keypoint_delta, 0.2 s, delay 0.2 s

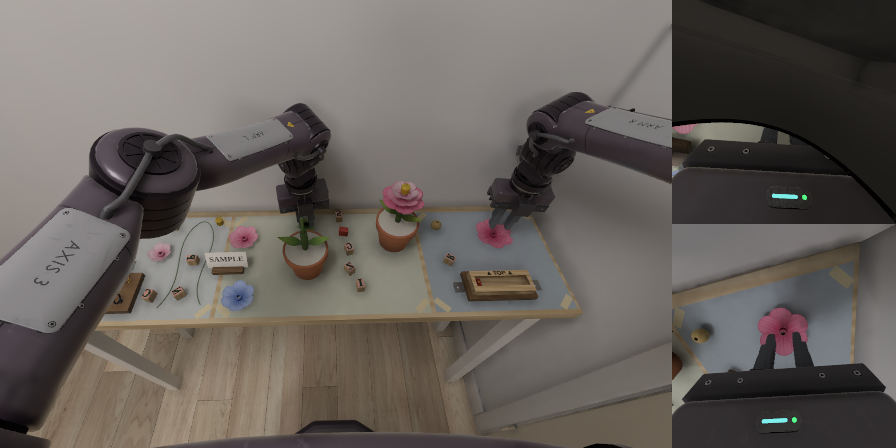R 386 582 456, 0 100 0, 99 0 -12, 24. L -75 612 482, 0 100 0, 98 0 22, 14. Base. Camera 630, 0 79 61, 100 0 0

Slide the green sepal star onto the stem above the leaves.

R500500500 L501447497496500499504500502 B500500500
